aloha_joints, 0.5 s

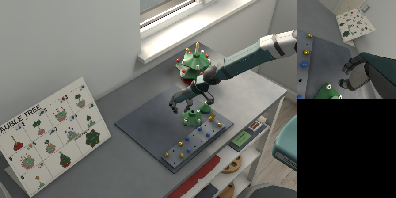R joints -33 21 110 11 -12, 527 315 100, 9 -9 -99, 73 68 0, 24, tips 15 27 124, 24 66 125, 7 67 125. Torso joints 585. Camera -146 1190 1195, 52 -52 -68, -71 -71 0
[-0.579, 0.366, 1.919, 0.198, -0.210, 0.26, 0.015, 0.027, 0.124, 0.024, 0.066, 0.125, 0.007, 0.067, 0.125, 0.585]

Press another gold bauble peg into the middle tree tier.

[-0.793, 0.418, 1.960, 0.106, -0.203, 0.25, 0.015, 0.027, 0.124, 0.024, 0.067, 0.125, 0.007, 0.067, 0.125, 0.585]
